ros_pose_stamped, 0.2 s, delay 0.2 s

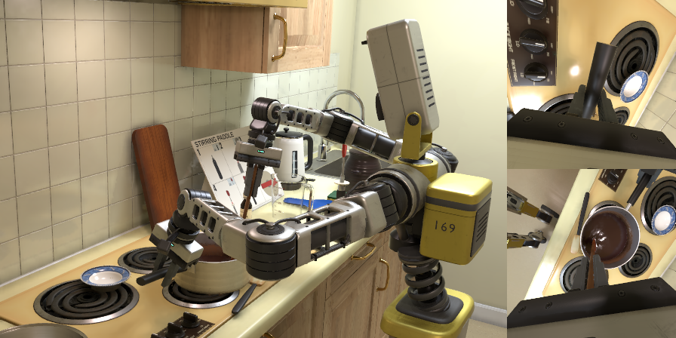R 410 130 242, 4 21 -98, 70 69 18, 9. L 465 402 93, 41 4 -91, 91 2 41, 23. Base. Camera -375 1341 673, 52 -81 -25, -83 -55 4
right_pose: {position: {x: 0.4098, y: 0.1302, z: 0.2425}, orientation: {x: -0.377, y: -0.920, z: -0.108, w: 0.020}}
right_gripper: {position: 0.0087}
left_pose: {position: {x: 0.4653, y: 0.4022, z: 0.0925}, orientation: {x: 0.682, y: 0.700, z: 0.163, w: 0.137}}
left_gripper: {position: 0.0229}
base: {forward: 0.0000, left: 0.0000, turn_left: 0.000}

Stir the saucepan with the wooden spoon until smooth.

right_pose: {position: {x: 0.3979, y: 0.1625, z: 0.2409}, orientation: {x: -0.373, y: -0.918, z: -0.125, w: 0.045}}
right_gripper: {position: 0.0000}
left_pose: {position: {x: 0.4657, y: 0.4022, z: 0.0923}, orientation: {x: 0.680, y: 0.702, z: 0.163, w: 0.138}}
left_gripper: {position: 0.0173}
base: {forward: -0.0001, left: 0.0000, turn_left: 0.000}
